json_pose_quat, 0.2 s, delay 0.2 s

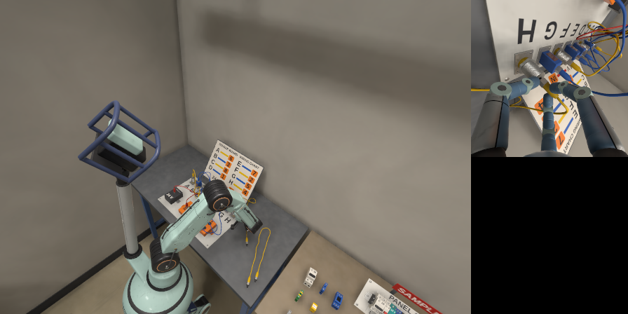R 461 5 82, 34 78 -53, 15 52 84, 20, tips 0 -27 146, 6 5 144, -18 7 148. Base. Camera -209 -497 1191, 60 48 -64, 67 -74 7
{"arm": {"position": [0.461, 0.005, 0.082], "rotation": [0.115, 0.147, 0.863, 0.470], "gripper": 0.020, "thumb": [0.000, -0.027, 0.146], "index": [0.006, 0.005, 0.144], "middle": [-0.018, 0.007, 0.148]}, "base": [0.000, 0.000, 0.000]}

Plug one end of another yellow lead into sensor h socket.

{"arm": {"position": [0.460, 0.009, 0.083], "rotation": [0.053, 0.162, 0.954, 0.248], "gripper": 0.030, "thumb": [0.000, -0.030, 0.146], "index": [0.010, 0.008, 0.144], "middle": [-0.021, 0.011, 0.148]}}
